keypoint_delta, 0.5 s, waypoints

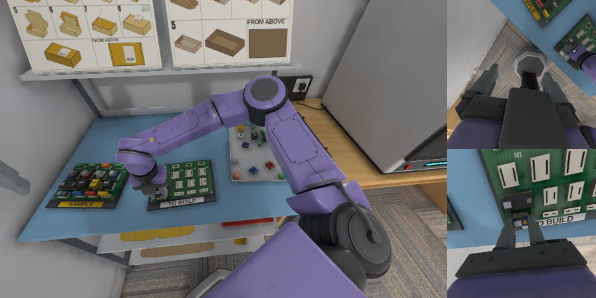R -219 524 272, 0 100 0, 99 0 15, 29. L -397 262 119, 0 100 0, 82 0 58, 94. Base. Head -35 48. Camera 571, 0 74 67, 100 0 0

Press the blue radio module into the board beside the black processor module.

R500520500528500504471500496 L500500500 B500500500
